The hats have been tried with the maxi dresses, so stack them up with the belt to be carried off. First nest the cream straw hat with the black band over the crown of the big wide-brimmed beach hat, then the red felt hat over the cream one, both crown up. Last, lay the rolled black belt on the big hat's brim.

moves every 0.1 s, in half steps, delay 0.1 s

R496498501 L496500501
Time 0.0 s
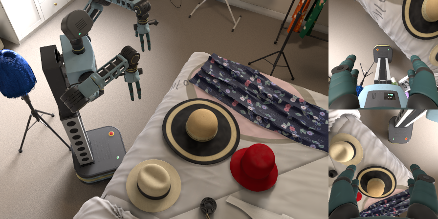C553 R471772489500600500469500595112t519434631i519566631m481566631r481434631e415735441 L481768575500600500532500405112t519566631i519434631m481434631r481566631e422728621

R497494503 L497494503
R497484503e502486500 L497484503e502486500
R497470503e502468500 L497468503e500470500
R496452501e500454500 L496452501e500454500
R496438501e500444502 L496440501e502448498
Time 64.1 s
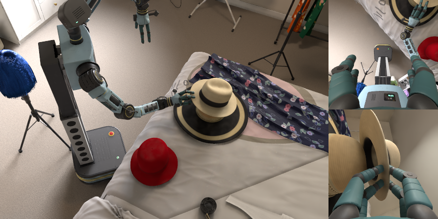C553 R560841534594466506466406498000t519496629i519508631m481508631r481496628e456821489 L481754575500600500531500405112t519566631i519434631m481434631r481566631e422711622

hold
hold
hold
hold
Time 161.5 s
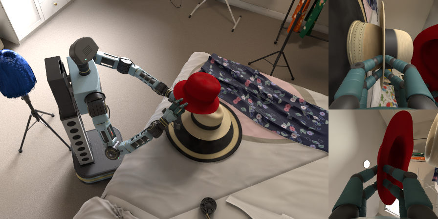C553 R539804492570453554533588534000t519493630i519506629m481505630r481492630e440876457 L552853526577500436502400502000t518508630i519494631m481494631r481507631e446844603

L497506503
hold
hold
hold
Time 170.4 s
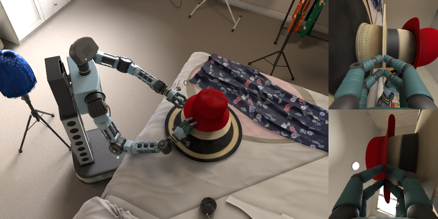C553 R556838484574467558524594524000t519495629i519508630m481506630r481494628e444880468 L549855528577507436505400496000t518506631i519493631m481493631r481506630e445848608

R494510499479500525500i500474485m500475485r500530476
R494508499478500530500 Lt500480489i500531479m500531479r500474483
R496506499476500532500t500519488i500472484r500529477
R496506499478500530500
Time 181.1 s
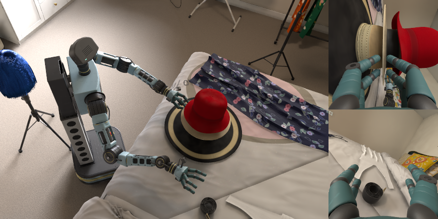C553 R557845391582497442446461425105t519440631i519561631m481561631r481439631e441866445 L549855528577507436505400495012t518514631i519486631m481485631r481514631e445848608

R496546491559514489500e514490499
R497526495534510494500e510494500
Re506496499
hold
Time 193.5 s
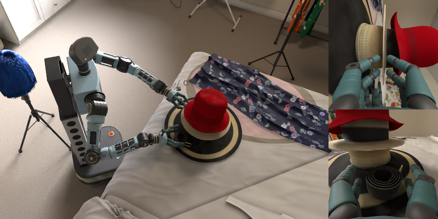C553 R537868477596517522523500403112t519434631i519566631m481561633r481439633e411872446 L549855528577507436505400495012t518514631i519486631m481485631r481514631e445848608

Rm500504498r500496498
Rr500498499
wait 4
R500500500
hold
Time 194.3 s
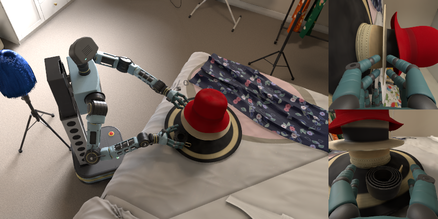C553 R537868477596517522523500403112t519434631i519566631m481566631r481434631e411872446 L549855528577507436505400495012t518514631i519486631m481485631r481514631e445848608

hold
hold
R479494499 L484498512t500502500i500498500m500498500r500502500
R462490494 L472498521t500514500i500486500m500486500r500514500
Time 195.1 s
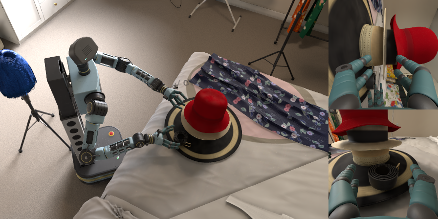C553 R530865474596517523523500403112t519434631i519566631m481566631r481434631e404869445 L544855533577507436505400495056t518537631i519465632m481465631r481535632e441854614

R473436455500492500500 L462494531
R477428446500492498500 L462486533
R477432433498492498500e474396448 L454472541
R474438422500494498500e469418470 L448458551
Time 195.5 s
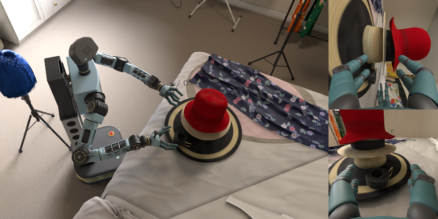C553 R525855466595518527527500404112t519434631i519566631m481566631r481434631e399856436 L537854538577507436505400495063t518540631i519460631m481461631r481539631e437859620

R472444410500496500500e467476501 L440444561
R469448409500496498500e479538527 L437436565
R469456419502496498500e494568538 L435432568
R473466434502494498500e507564533 L435432568
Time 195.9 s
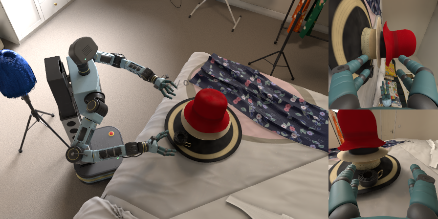C553 R521846451594518529530499405112t519434631i519566631m481566631r481434631e394849434 L527845548577507437505400495063t518540631i519460631m481461631r481539631e431861631

R483478459e508538519 L441440558
R489490480e506518509 L451450548
L470468529
hold
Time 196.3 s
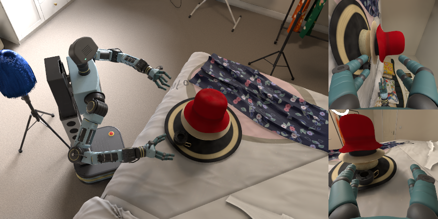C553 R518843444593517532532500405112t519434631i519566631m481566631r481434631e395857438 L518835557577507437505400495064t518540631i519460631m481461631r481539631e425859642

R498498500
hold
hold
hold
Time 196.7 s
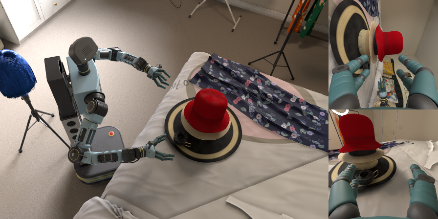C553 R518843444593517531532500405112t519434631i519566631m481566631r481434631e395857439 L517834558577507436505400495064t518540631i519460631m481461631r481539631e424858644

hold
hold
hold
hold
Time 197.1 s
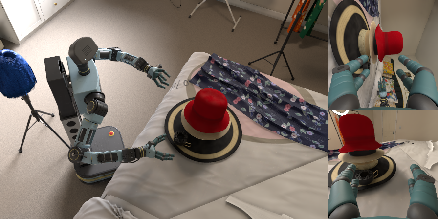C553 R518843444593517531532500405112t519434631i519566631m481566631r481434631e395857439 L517834558577507436505400495064t518540631i519460631m481461631r481539631e424858644

hold
hold
hold
hold
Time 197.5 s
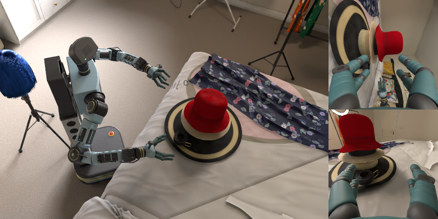C553 R518843444593517531532500405112t519434631i519566631m481566631r481434631e395857439 L517834558577507436505400495064t518540631i519460631m481461631r481539631e424858644

done
